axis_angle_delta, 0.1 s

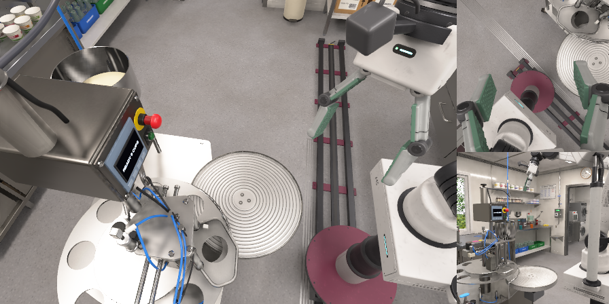R 448 182 1541, 13 31 -94, 80 -59 -8, 89. Camera 556 391 1816, 13 -55 -83, -98 -19 -3

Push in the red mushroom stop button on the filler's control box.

position: 5.7 -2.5 -2.7; rotation: -0.21 -0.94 -0.27 11.1; gripper: 6.3
